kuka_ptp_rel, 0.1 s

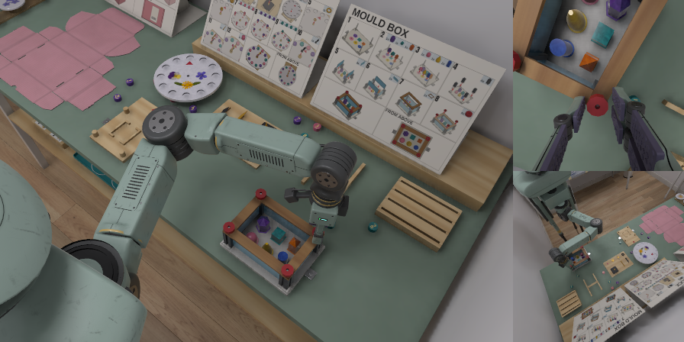R joints -20 96 78 108 80 100 163, 612 -265 102, 0 0 -100, 95 30 0, 35. Torso joints 619. Base. Camera 133 -368 987, 51 28 -81, 48 -88 0

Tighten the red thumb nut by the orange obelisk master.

PTP_REL {A1 0.06, A2 0.18, A3 0.12, A4 -0.05, A5 -0.12, A6 -0.17, A7 -1.96}
